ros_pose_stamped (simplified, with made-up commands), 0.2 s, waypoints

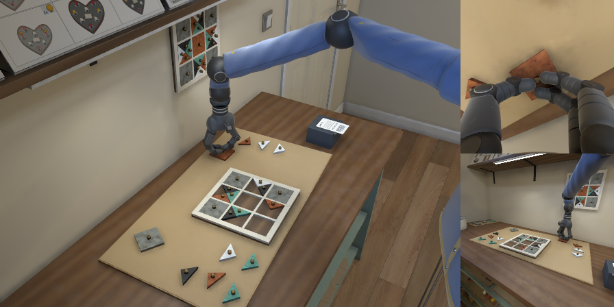R 890 -549 21, -1 0 -100, 78 63 0, 1, tips 0 -14 158, 15 13 159, -15 6 158. Base. Camera 444 764 1004, 24 -77 -58, -96 -29 -1
pose: {position: {x: 0.8898, y: -0.5487, z: 0.0212}, orientation: {x: -0.429, y: -0.903, z: 0.001, w: 0.003}}
gripper: {position: 0.0012}
thumb: {thumb_x: 0.0000, thumb_y: -0.0142, thumb_z: 0.1576}
index: {index_x: 0.0152, index_y: 0.0132, index_z: 0.1592}
middle: {middle_x: -0.0152, middle_y: 0.0058, middle_z: 0.1576}
base: {forward: 0.0000, left: 0.0000, turn_left: 0.000}

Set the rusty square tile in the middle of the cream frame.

pose: {position: {x: 0.8909, y: -0.5490, z: 0.0268}, orientation: {x: -0.429, y: -0.903, z: 0.002, w: 0.003}}
gripper: {position: 0.0000}
thumb: {thumb_x: 0.0000, thumb_y: -0.0072, thumb_z: 0.1546}
index: {index_x: 0.0152, index_y: 0.0060, index_z: 0.1570}
middle: {middle_x: -0.0152, middle_y: 0.0045, middle_z: 0.1570}
